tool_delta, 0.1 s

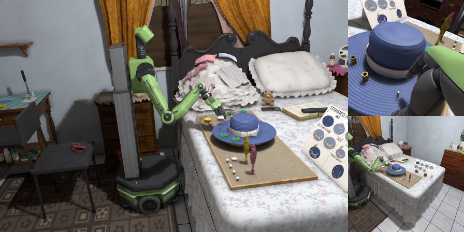R 255 730 1845, 37 93 9, 35 -5 -94, 44, tips 15 6 124, 15 87 125, 7 43 74, -10 40 66. Base. Camera 872, -3 36 93, 100 7 0

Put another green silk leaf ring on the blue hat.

R521462507508501484499t500500500i500500500m500500500r500500499 B500500500
